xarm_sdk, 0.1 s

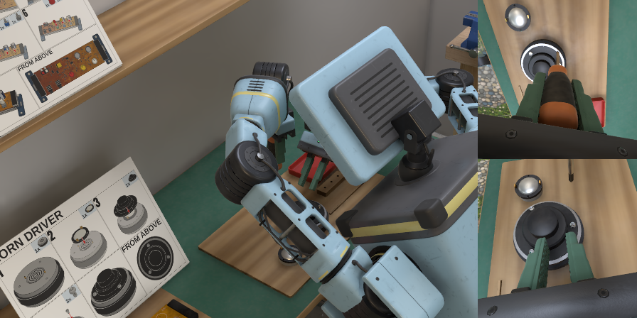R 486 -93 105, -5 73 -68, 99 11 5, 21. L 509 -3 244, -1 0 -100, 94 -35 -1, 29. Base. Camera -456 1145 1360, 55 -58 -60, -76 -64 -7
right.set_servo_cartesian([486.3, -93.4, 105.5, 176.0, -47.1, 99.4])
right.set_gripper_position(166)
left.set_servo_cartesian([508.7, -2.9, 243.7, -179.4, 0.1, 69.4])
left.set_gripper_position(223)
base.move(0.0, 0.0, 0.0)

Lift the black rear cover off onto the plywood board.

right.set_servo_cartesian([483.8, -86.5, 109.6, 175.1, -38.6, 104.5])
right.set_gripper_position(228)
left.set_servo_cartesian([510.0, 50.0, 244.7, -179.0, -0.1, 67.4])
left.set_gripper_position(0)
base.move(0.0, 0.1, 0.0)
